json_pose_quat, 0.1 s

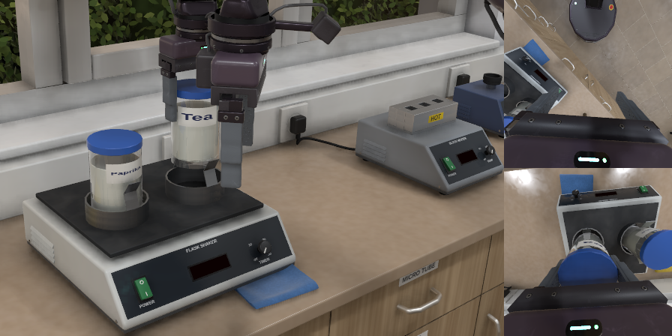R 557 -408 254, 0 0 -100, 71 70 0, 83. L 443 -15 342, 0 0 -100, 0 100 0, 110. Camera 361 759 662, 8 -91 -40, -99 -10 4
{"right": {"position": [0.557, -0.408, 0.254], "rotation": [0.002, 0.384, 0.923, 0.002], "gripper": 0.083}, "left": {"position": [0.443, -0.015, 0.342], "rotation": [0.001, 0.000, -1.000, -0.002], "gripper": 0.110}}

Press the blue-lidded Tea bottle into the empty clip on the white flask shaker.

{"right": {"position": [0.555, -0.408, 0.247], "rotation": [0.002, 0.382, 0.924, 0.005], "gripper": 0.073}, "left": {"rotation": [0.002, 0.000, -1.000, -0.002]}}
